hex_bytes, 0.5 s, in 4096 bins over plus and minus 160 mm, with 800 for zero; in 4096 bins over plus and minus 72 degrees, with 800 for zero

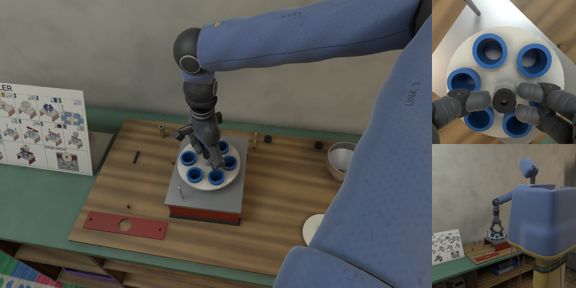R -54 733 521, 0 100 -2, -48 2 88, 30, tips 0 -27 159, 15 25 160, -15 25 160. Camera 907, -3 79 61, 100 4 0

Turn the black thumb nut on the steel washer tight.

7DD8068047FD7F1246CE68008037F38007F3801800800800
